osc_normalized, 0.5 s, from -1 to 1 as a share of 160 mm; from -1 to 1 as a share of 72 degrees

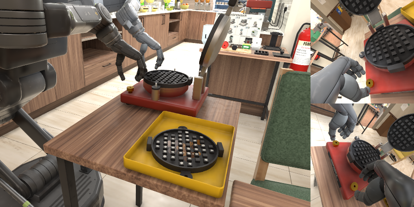R 413 83 857, -1 1 -100, 80 60 0, 35, tips 15 22 124, 21 72 125, 4 72 125, -12 72 122, -28 74 109. L 413 270 854, 0 -1 -100, -95 -32 0, 34, tips 15 -23 124, 21 -72 125, 4 -72 126, -13 -72 122, -28 -74 109. Base. Camera 784 -612 1116, -33 85 -42, 92 38 5

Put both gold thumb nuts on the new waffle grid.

[0.000, 0.003, -0.056, -0.005, -0.001, 0.034, 0.28, 0.000, 0.000, 0.000, 0.000, 0.000, 0.000, 0.000, 0.000, 0.000, 0.000, 0.000, 0.000, 0.000, 0.000, 0.000, 0.002, -0.001, -0.044, 0.004, 0.000, 0.008, 0.29, 0.000, 0.000, 0.000, 0.000, 0.000, 0.000, 0.000, 0.000, 0.000, 0.000, 0.000, 0.000, 0.000, 0.000, 0.000, 0.000, 0.000, 0.000]
